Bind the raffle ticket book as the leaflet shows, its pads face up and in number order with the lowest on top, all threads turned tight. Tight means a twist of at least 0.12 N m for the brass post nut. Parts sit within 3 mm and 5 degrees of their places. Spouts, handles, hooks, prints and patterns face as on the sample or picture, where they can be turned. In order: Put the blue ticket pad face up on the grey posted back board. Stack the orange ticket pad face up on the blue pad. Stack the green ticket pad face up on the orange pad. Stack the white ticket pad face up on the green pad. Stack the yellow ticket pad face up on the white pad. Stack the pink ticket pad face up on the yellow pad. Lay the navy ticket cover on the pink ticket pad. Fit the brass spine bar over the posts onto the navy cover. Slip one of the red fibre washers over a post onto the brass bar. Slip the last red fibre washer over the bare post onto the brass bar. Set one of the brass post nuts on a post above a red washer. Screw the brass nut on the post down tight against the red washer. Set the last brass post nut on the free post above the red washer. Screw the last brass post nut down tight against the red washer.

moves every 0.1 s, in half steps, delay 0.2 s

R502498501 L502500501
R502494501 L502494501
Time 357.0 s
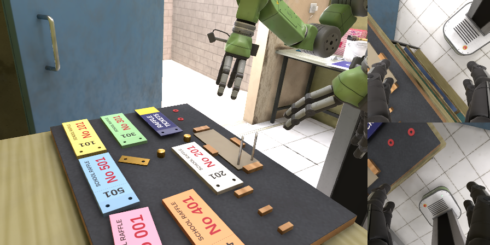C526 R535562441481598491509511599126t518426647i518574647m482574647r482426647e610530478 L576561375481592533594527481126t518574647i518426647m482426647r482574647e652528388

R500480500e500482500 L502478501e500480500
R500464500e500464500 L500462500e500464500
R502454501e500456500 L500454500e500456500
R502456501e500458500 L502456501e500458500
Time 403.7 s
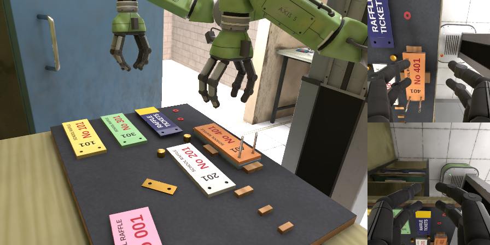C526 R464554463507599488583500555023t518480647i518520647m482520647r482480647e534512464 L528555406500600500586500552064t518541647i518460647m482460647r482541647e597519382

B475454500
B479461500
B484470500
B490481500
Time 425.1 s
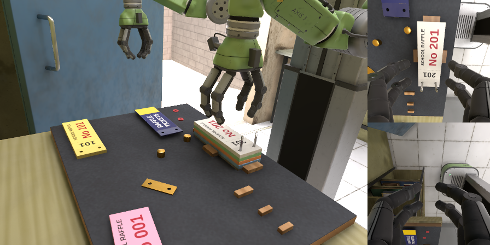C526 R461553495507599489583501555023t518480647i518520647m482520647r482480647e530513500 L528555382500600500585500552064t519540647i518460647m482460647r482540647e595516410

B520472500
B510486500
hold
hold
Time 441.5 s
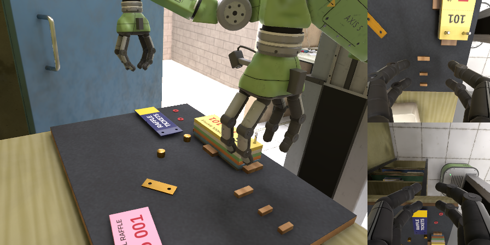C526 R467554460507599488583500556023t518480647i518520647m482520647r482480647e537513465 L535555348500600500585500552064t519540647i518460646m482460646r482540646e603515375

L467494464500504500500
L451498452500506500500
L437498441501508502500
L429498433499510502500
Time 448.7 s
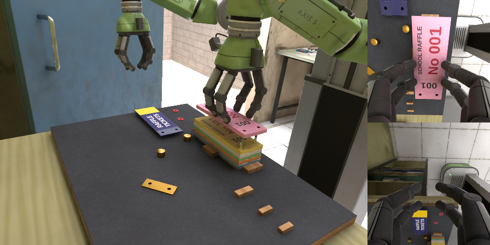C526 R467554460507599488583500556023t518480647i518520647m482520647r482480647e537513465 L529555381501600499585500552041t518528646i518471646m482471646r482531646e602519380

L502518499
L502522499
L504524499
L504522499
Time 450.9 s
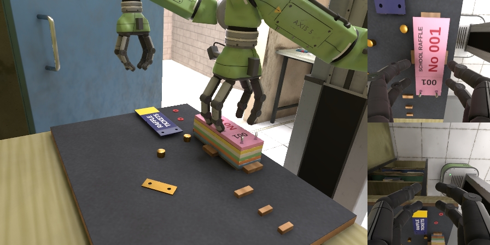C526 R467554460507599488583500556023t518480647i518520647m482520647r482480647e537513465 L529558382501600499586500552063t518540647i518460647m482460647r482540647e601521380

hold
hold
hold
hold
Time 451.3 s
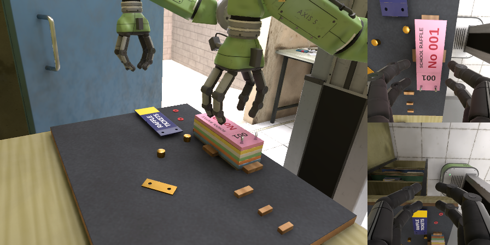C526 R467554460507599488583500556023t518480647i518520647m482520647r482480647e537513465 L529555382500600500585500552064t518540647i518460647m482460647r482540647e602518380

B496498500
B486493500
B472485501
B460479501
B455476501
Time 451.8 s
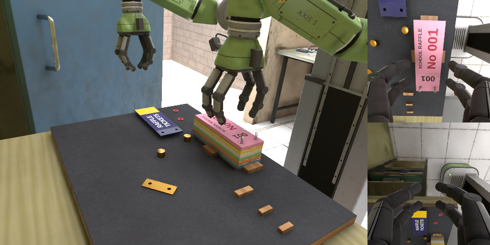C526 R468555461508599489583500556023t518480647i518520647m482520647r482480647e539513468 L530555383500600500585499552064t518540647i518460647m482460647r482540647e603518382

B457477500
B466482500
B480490500
L490506480
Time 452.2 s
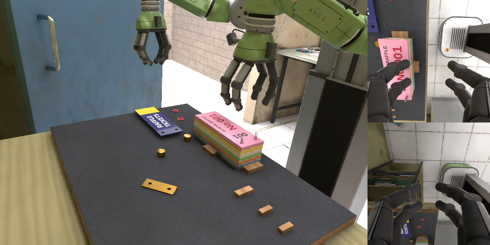C526 R480554481507599488583501556023t518480647i518520647m482520647r482480647e549513485 L542554402500600499585501552064t518540647i518460647m482460647r482540647e614518400

hold
hold
hold
hold
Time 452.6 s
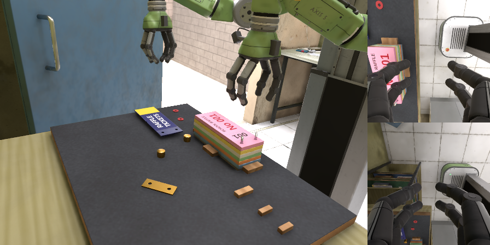C526 R482554484507599488583500556023t518480647i518520647m482520647r482480647e552513489 L544555406500600500585500552064t518540647i518460647m482460647r482540647e617518404

hold
hold
hold
hold
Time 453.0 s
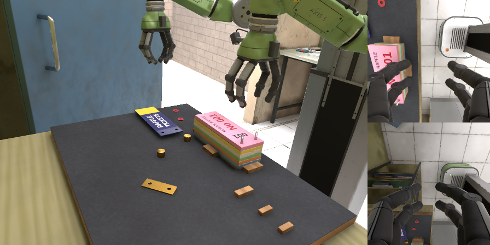C526 R482554484507599488583500556023t518480647i518520647m482520647r482480647e552513489 L544555406500600500585500552064t518540647i518460647m482460647r482540647e617518404

hold
L495498497500502500500t500499500i500501500m500501500r500499500
L488494503500510500500
Re500502500 L480492504500536500500e481480499
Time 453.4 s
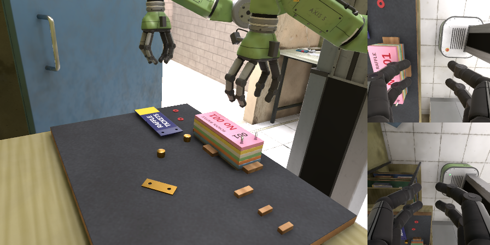C526 R482554484508599489583500556023t518480647i518520647m482520647r482480647e552513489 L544555405500600500585500552064t518540647i518460647m482460647r482540647e617518404

L471496502500564500500
L461498501501578502500
L454500501501582502500
L452498499501582502500
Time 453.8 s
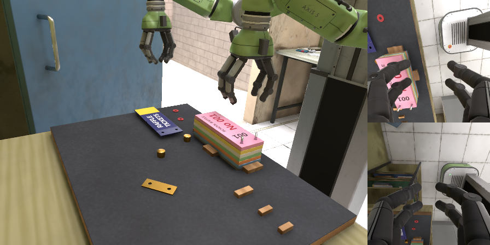C526 R482554484507599488583500556023t518480647i518520647m482520647r482480647e552513489 L539554406501600500596499528062t518539647i518461647m482460647r482539647e612514404

L452498501501582502500
L454498501501584502500
L454498501501584502500
L454498501498582501500
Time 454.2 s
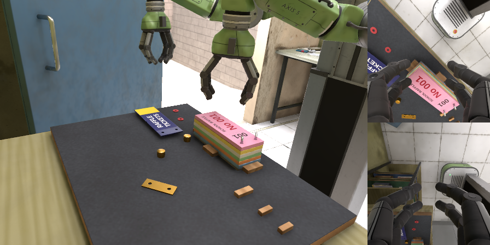C526 R482554484508599488583500556023t518480647i518520647m482520647r482480647e552513489 L528554406500600500595500468062t518539647i518461647m482460647r482539647e603511405

L452498501499582502500
L452498501501584502500
L454498501500584500500
L454496501501582502500
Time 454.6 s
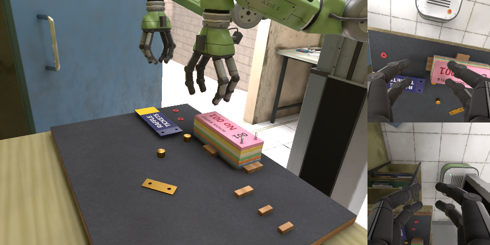C526 R482554484507599488583500556023t518480647i518520647m482520647r482480647e552513489 L518554407500600499558499418062t518539647i518461647m482460647r482539647e593506405

L452498501501582502500
L452498499501582502500
L454498501501584502500
L456498500501584502500
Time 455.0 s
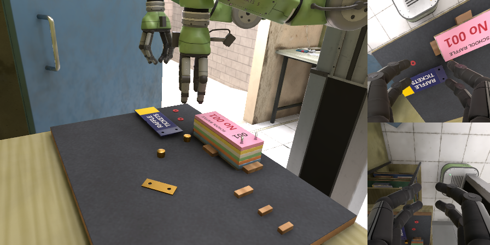C526 R482554484507599488583500556023t518480647i518520647m482520647r482480647e552513489 L507554407501600500499500400062t518539647i518461647m482460647r482539647e583501405

L458500500499584502500
L465502500499582502500
L473508501500578500500e469492501
L475528501500552500500
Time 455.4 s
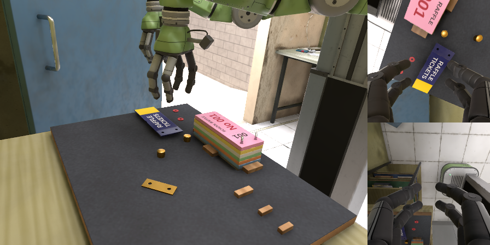C526 R482554484507599488583500556023t518480647i518520647m482520647r482480647e552513489 L496555407500600500441500420062t518539647i518461647m482460647r482539647e574495405

L475546499501522502500
L484542501501506502500
L496532499
L504516499
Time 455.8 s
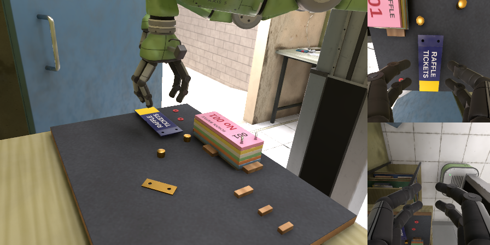C526 R482554484507599489583500556023t518480647i518520647m482520647r482480647e552514489 L490561408501600500414501449062t518539647i518461647m482460647r482539647e567495406

hold
hold
hold
L504508501
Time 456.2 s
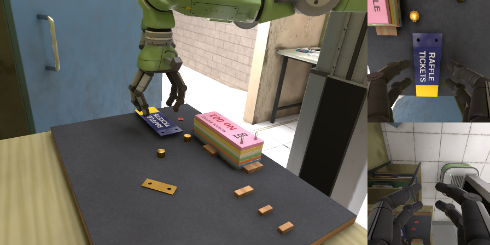C526 R482554484507599488583500556023t518480647i518520647m482520647r482480647e552514489 L489565408501600500414500449062t518539647i518461647m482460647r482539647e566496406

L505518503
L506528505
L505530503501498502500
L504526501
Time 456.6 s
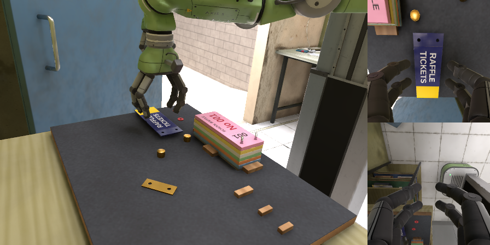C526 R482554484508599488583500556023t518480647i518520647m482520647r482480647e552514489 L489567408500600500414500449062t518539647i518461647m482460647r482539647e566497406

L504520501
hold
L504502499
hold
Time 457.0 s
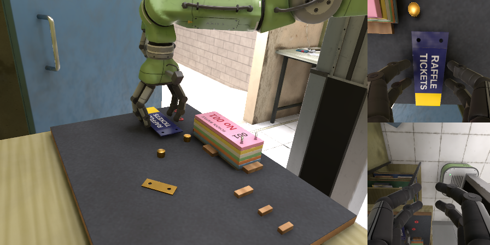C526 R482554484507599488583500556023t518480647i518520647m482520647r482480647e552514489 L489573409500600500414500448062t518539647i518461647m482460647r482539647e566500406

Lt500497500i500503500m500503500r500497500
Lt500492500i500508500m500508500r500492500
Lt500492500m500508500
Lt500496499i500506499m500506499r500494499
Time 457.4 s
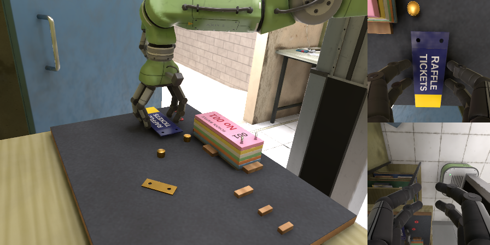C526 R482554484508599488583500556023t518480647i518520647m482520647r482480647e552514489 L489573409500600500414500448060t518538647i518462647m482461647r482538647e567500406

Lt500497499i500506499m500505499r500495499
Lt500495499i500507499m500507499r500493499
hold
Li500505499r500495499
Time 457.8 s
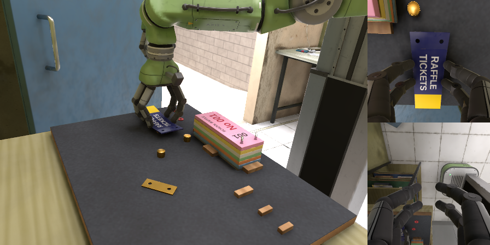C526 R482554484507599488583500556023t518480647i518520647m482520647r482480647e552514489 L490573409500600500414500448047t518532646i518468646m482469646r482531646e567500406

hold
L502498499
L502490499
L504478499
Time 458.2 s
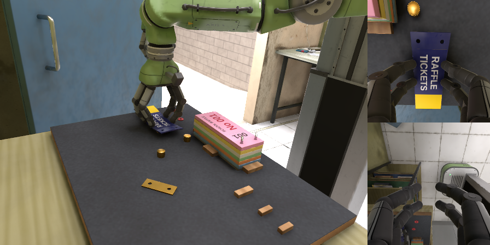C526 R482554484508599488583500556023t518480647i518520647m482520647r482480647e552514489 L490573409500600500414500448041t518528646i518471646m482471646r482531647e567500406

L504456499
L509438495
L525426485
L546428472
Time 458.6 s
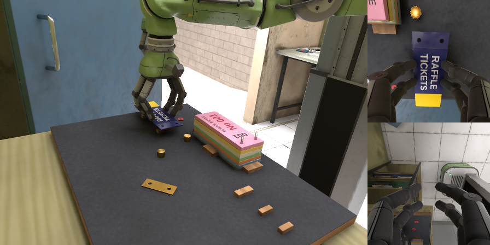C526 R482554484508599488583500556023t518480647i518520647m482520647r482480647e552514489 L490567408500600500414500448041t518528646i518471646m482471646r482531646e567499406

L567450458
L583474449
Re498502499 L590492443e574508481
L588498443
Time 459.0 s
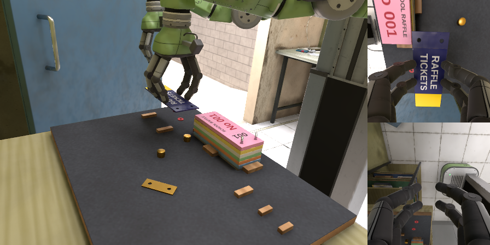C526 R482554484508599488583500556023t518480647i518520647m482520647r482480647e552514489 L500554401499600500415499448041t518528646i518471646m482471646r482531646e576497404

L588500443
L586502444e568528489
L575502451e555534490
L564506461
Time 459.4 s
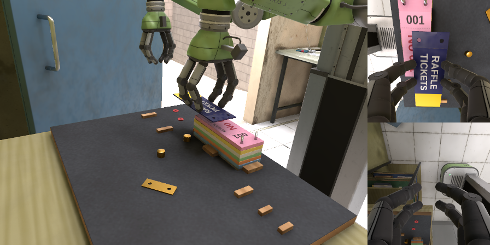C526 R482554484508599488583500556023t518480647i518520647m482520647r482480647e552514489 L518554389499600500414499448041t518528646i518471646m482471646r482531646e593500400

L540510474
L521514488
L509510495
hold
